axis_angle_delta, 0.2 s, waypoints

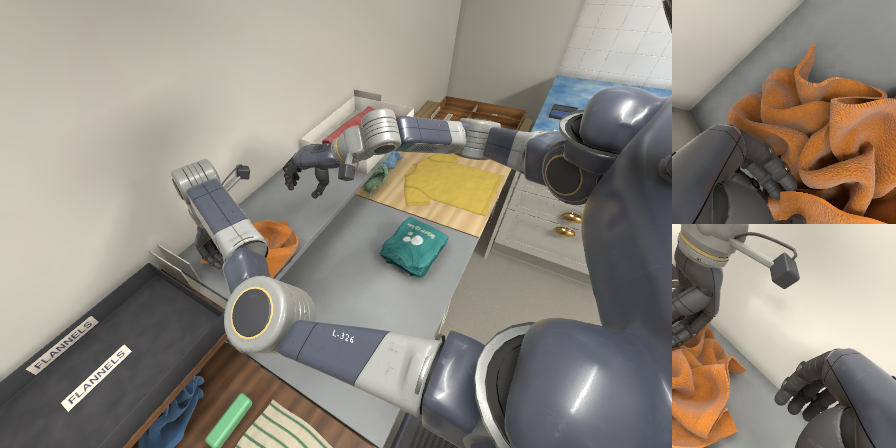R 589 -92 493, 33 9 -94, 91 24 34, 42, tips 15 19 124, 21 75 125, 4 75 126, -13 76 122, -28 78 110. L 659 92 396, -46 3 -89, -89 5 46, 20, tips 15 -29 124, 21 -64 125, 4 -66 125, -13 -64 122, -28 -66 109. Base. Camera 169 352 978, 43 -56 -71, -84 -54 -8

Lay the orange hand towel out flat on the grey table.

right position: 0.0 0.0 0.0; gripper: 4.1; thumb: 0.0 0.0 0.0; index: 0.0 0.0 0.0; middle: 0.0 0.0 0.0; ring: 0.0 0.0 0.0; little: 0.0 -0.1 0.0
left position: -0.3 0.1 -0.1; rotation: 0.26 0.96 0.08 0.4; gripper: 1.3; thumb: 0.0 -0.4 0.0; index: 0.0 0.4 0.0; middle: 0.0 0.5 0.0; ring: 0.0 0.3 0.0; little: 0.0 0.3 0.0
